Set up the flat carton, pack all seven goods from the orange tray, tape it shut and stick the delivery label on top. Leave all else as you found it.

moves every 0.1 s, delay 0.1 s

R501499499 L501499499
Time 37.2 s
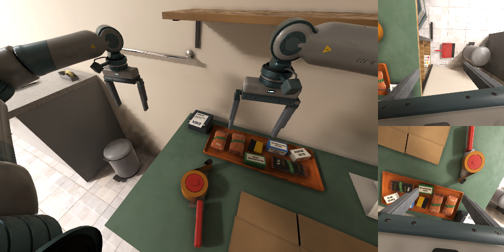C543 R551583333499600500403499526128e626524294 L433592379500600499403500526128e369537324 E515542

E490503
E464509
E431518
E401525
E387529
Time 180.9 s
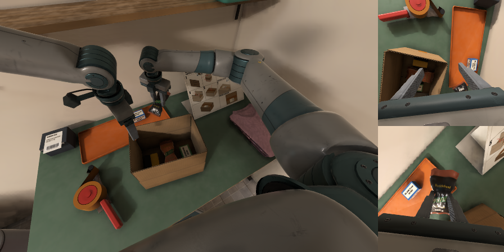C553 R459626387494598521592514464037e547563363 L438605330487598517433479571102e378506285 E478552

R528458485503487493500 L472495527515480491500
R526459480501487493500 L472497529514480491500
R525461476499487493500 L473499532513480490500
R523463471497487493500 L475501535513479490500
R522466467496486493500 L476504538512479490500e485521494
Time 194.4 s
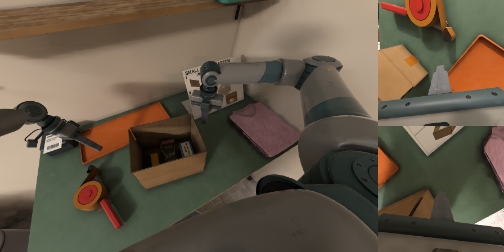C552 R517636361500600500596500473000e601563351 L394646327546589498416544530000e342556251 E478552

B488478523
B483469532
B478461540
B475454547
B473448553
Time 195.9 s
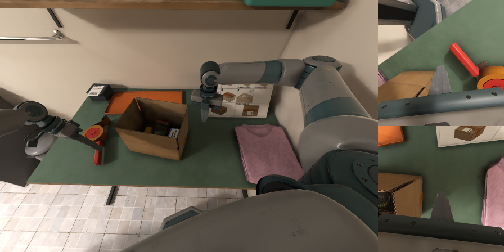C552 R517636361500600500596500473000e600563351 L393646328545589498415544530000e340556254 E478552

B488478523
B493487513
hold
hold
hold
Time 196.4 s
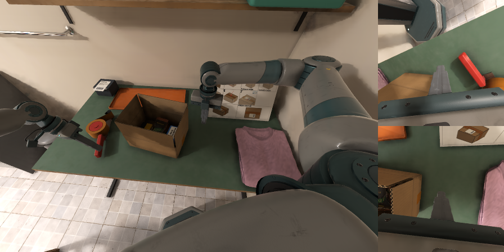C552 R517636361500600499596500473000e600563351 L393646328545589498415544530000e342556251 E478552

hold
hold
hold
hold
hold
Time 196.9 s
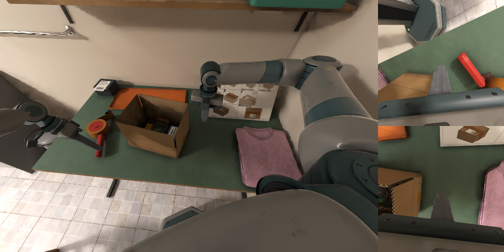C552 R517636361500600500596500473000e601563351 L394646327546589498415544530000e342556251 E478552

hold
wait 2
R501498499 L501498499
R501492499e498494501 L500492499e501495503
R500484499e498487501 L500484499e501487502
R500474499e498478501 L500474499e501478502
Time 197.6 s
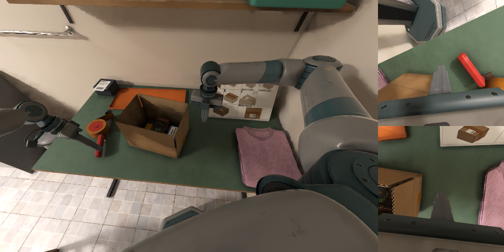C552 R517636361500600500596500473000e601562351 L394646327546589498416544530000e342556251 E478552

R500467499e498472501 L501467499e501472502
R501467499e498470501 L501466499e501471502
R501469499e498471501 L501469499e501472503
R501472499e498473501 L500472499e501474503
R500474499e498475501 L500475499e501476503
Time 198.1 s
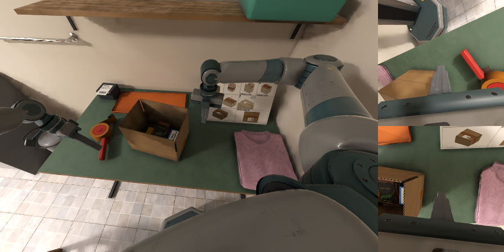C552 R517635361500600500596500473000e601562351 L394644327546589498415544530000e342555251 E478552

R500477499e498477501 L500477499e502478503
R500483499e498481500 L501483499e501482504
L501490499
hold
hold
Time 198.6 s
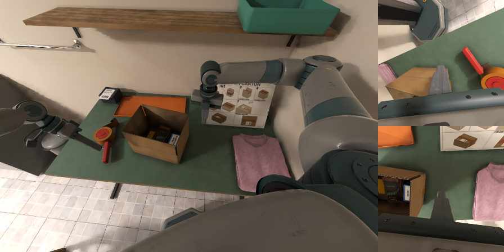C552 R517636361500600500596500473000e601563351 L394646327546589498416544530000e342556251 E478552

hold
R492503495 L510498519
R483508492 L519498539
R476512489 L527499556
R474514489500501500500 L530499563e536507562
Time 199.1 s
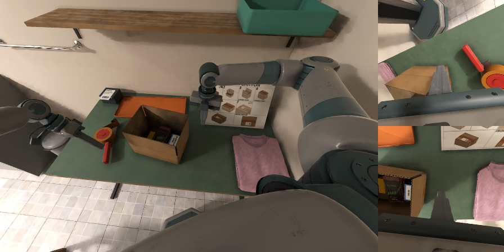C552 R515637360500600500596500473000e599564353 L396646332546589498416544530000e344557256 E478552

R473514488 L531499564e540505561
R472514487 L532498563
R472513486501501501500 L531498563
R472512488 L532498559
R469507494 L535496540
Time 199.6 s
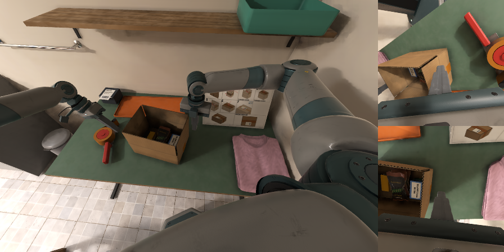C553 R504643356500600500596500472000e588568355 L407646357546589497416545530000e360559279 E478552

R465502502 L538496517e523501523
R463501506 L539499498e510497510
R462504508 L538504489
R463512508 L537515487
R465522508 L535525488
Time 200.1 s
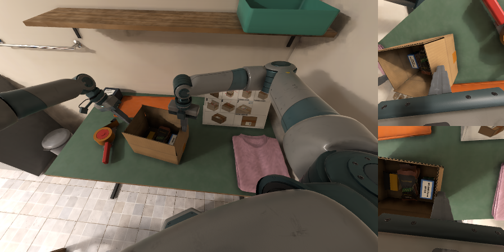C553 R491646356500600500596500472000e575571359 L422646366545589498415544530000e368560288 E478552

R471531507 L528533490
R479537504e477518499 L519537493
R489533502e486516498 L510535495
R495525501500500500540 L504529497
R491516504500500500540 L500520497
